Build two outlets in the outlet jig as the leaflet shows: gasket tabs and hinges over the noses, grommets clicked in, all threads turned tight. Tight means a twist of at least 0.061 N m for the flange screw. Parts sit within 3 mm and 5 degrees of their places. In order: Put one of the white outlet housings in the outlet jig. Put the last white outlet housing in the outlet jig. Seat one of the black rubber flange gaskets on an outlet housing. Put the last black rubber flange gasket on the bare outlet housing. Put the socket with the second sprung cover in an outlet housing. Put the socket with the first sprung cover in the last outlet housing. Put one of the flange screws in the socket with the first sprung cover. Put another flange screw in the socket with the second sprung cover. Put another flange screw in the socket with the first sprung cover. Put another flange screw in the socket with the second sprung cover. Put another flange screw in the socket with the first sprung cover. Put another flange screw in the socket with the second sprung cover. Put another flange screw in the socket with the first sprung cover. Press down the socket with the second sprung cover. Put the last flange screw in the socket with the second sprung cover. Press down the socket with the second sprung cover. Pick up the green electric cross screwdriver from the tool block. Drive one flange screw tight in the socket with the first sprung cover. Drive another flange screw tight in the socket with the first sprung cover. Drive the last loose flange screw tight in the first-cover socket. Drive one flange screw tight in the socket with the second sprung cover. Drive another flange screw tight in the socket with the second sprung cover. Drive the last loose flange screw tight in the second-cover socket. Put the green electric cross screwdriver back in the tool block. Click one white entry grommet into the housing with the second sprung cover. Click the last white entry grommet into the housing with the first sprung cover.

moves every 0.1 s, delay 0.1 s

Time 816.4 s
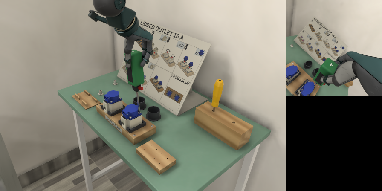C533 R505581427495600506573499568029t531521626i524574627m506556625e458454367

R505500495500501500500
R505500495500501500500
R505499495500501500500
R505499495500501500500
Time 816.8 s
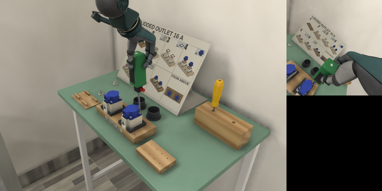C533 R507582425495600505574500567029t531521626i524574627m506556625e459454366

R504500497500501500500
hold
hold
R500499499
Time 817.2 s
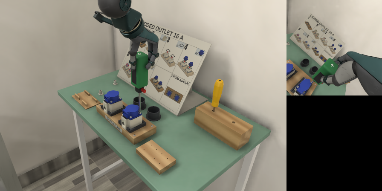C533 R508582424495600505575500566029t531521626i524574627m506556625e460454366

hold
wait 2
R498500499
R497500499
R496499499
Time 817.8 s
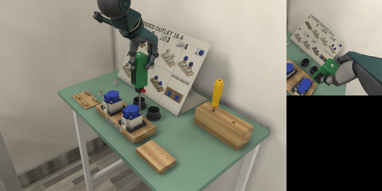C533 R508582423495600505575500566029t531521626i524574627m506556625e460454365

R496499499500499500500
R496500499
R496500498
R497500499
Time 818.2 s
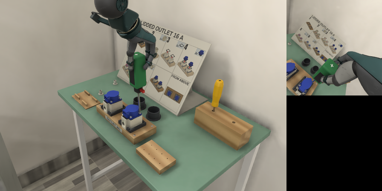C533 R506582423496600505574500567029t531521626i524574627m506556625e459454365

hold
R499499500
hold
Rt503497499i500499500
R500500500t503496500i500499500
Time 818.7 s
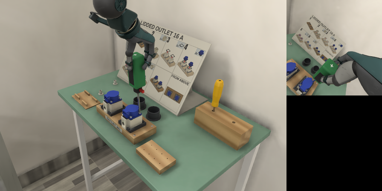C533 R506582422496600505574500567030t531521626i524574627m506556625e459453365

Rt504495500i500499500
Rt503494500i500499500
Rt503497499i500501500
Rt503498499i500501500
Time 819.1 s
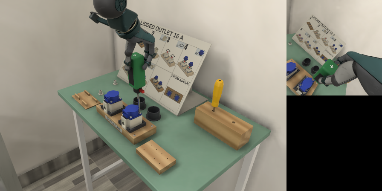C533 R506582422495600505574500567036t535515626i524574627m506556625e459453365

Rt503498499
Rt503497499
Rt503497499i500499500
Rt503497499
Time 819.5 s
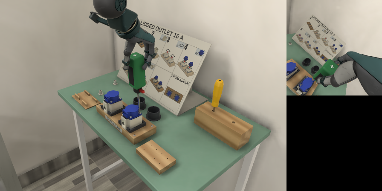C533 R506582422495600505574500567039t539512625i524575627m506556625e459453365

Rt503496499
Rt503497499
Rt503498499
Rt484502501i500506498m500515501
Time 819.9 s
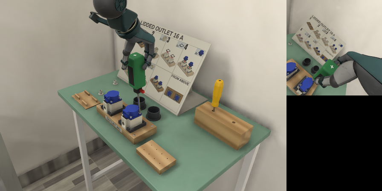C533 R506582422495600505574500567042t543508624i524574627m506556625e459453365

Rt476505501m500521501
Ri500505499m500521501
Rt488503500m500513500
Rt493501499
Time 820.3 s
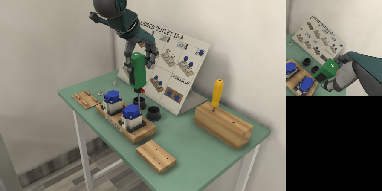C533 R506582422495600505574500567051t520513625i524580625m506577626e459453365

Rt496500500
hold
Rt499500500
hold
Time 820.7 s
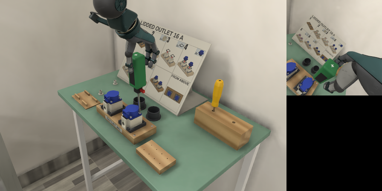C533 R506582422495600505574500567053t516513625i524580625m506581626e459453365

hold
hold
hold
hold
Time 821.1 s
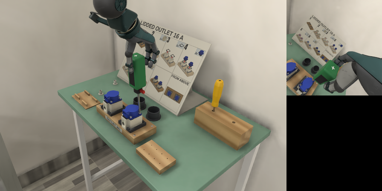C533 R506582422495600505574500567052t515513624i524580625m506581626e459453365

hold
hold
R497501503501499499500
R494502506503499498500
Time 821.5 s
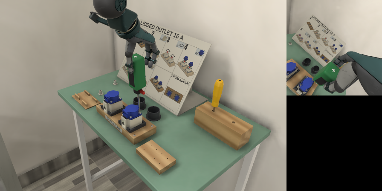C533 R506582423496600505574500567052t515513624i524580625m506581626e459453365

R493502507503499498500
R493502507503498498500
R495502505
hold
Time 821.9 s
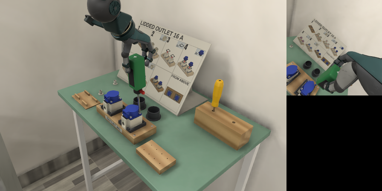C533 R503582426499600509573495569052t515513624i524580625m506581626e458454367

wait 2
R501500499t500505500i500495500m500495500
R502500498
R501500498500500500500t500505500i500495500m500494500
Rt500504500i500495500m500494500
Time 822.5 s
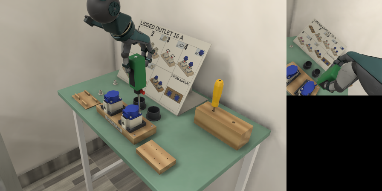C533 R503583425499600509573495569046t515516624i524577625m506577626e458454367

R500500500t500504500i500495500m500494500
Rt500504500i500495500m500494500
Rt500506499m500497499
Rt502522495i499490498m500491496
